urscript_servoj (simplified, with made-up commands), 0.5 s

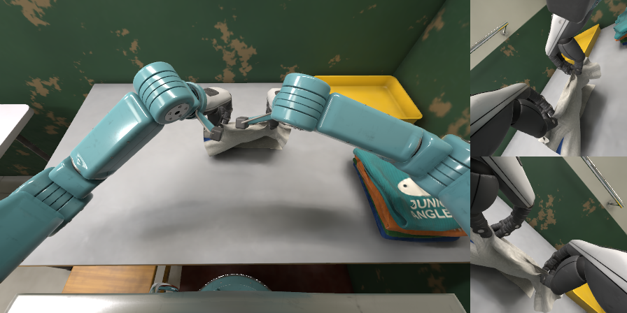R joints 66 27 -66 118 22 -102 72, 513 -94 145, 12 -4 -99, 99 -7 12, 0, tips 16 43 122, 21 56 125, 4 58 124. L joints 52 19 -48 115 26 -88 32, 510 36 146, 11 -4 -99, -88 46 -12, 0, tips 17 -43 122, 21 -57 125, 5 -58 124. Torso joints 270. Base. Head 0 56. Camera 154 0 533, 56 0 -83, 0 -100 0
right: servoj([1.1555, 0.4687, -1.1598, 2.0613, 0.3775, -1.7780, 1.2631])
right: rq_move(255)
right: set_thumb([0.016, 0.043, 0.122])
right: set_index([0.021, 0.056, 0.125])
right: set_middle([0.004, 0.058, 0.124])
left: servoj([0.9123, 0.3384, -0.8331, 2.0137, 0.4574, -1.5344, 0.5624])
left: rq_move(255)
left: set_thumb([0.017, -0.043, 0.122])
left: set_index([0.021, -0.057, 0.125])
left: set_middle([0.005, -0.058, 0.124])
set_torso([0.270])
set_base([0.000, 0.000, 0.0000])
set_head([0.0005, 0.9797])

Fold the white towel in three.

right: servoj([1.2682, 0.4469, -1.1264, 1.9912, 0.4583, -1.7799, 1.1781])
right: set_thumb([0.019, 0.063, 0.113])
right: set_index([0.020, 0.041, 0.118])
right: set_middle([0.004, 0.052, 0.121])
left: servoj([1.0032, 0.2988, -0.7815, 1.9632, 0.4918, -1.5685, 0.5578])
left: set_thumb([0.018, -0.062, 0.113])
left: set_index([0.020, -0.042, 0.118])
left: set_middle([0.005, -0.052, 0.121])
set_head([0.0007, 0.9784])
